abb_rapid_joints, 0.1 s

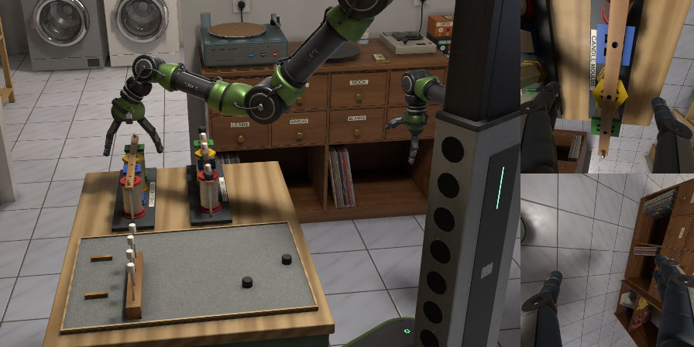R joints 15 -19 112 0 -102 0, 384 -303 820, 50 -13 -86, 83 -22 51, 126, tips 0 -75 146, 12 74 147, -12 74 147. L joints 30 33 71 -20 -71 -151, 613 568 964, -4 -1 -100, 52 86 -3, 126, tips 0 74 146, 12 -73 147, -12 -74 147. Torso joints 694. Base. Camera -963 1337 1717, 71 -55 -44, -62 -79 -1
T_ROB_R: MoveAbsJ [15.2,-18.7,111.6,-0.1,-101.9,-0.3], vmax, fine, tool0;
T_ROB_R: g_MoveTo 126.1;
T_ROB_R: Set_thumb [0.0,-74.9,145.6];
T_ROB_R: Set_index [11.5,73.7,146.7];
T_ROB_R: Set_middle [-11.5,73.7,146.7];
T_ROB_L: MoveAbsJ [29.8,33.4,70.6,-19.9,-70.8,-150.6], vmax, fine, tool0;
T_ROB_L: g_MoveTo 126.1;
T_ROB_L: Set_thumb [0.0,74.2,145.9];
T_ROB_L: Set_index [11.5,-72.9,147.0];
T_ROB_L: Set_middle [-11.5,-73.5,147.1];
Set_torso [694.1];
Set_base [0.0,0.0,0.0];

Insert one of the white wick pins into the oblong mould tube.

T_ROB_R: Set_index [11.5,73.6,146.8];
T_ROB_R: Set_middle [-11.5,73.6,146.8];
T_ROB_L: MoveAbsJ [30.8,32.7,73.6,-19.9,-73.2,-151.0], vmax, fine, tool0;
T_ROB_L: g_MoveTo 107.7;
T_ROB_L: Set_thumb [0.0,62.8,145.8];
T_ROB_L: Set_index [11.5,-61.8,146.9];
T_ROB_L: Set_middle [-11.5,-61.5,146.9];
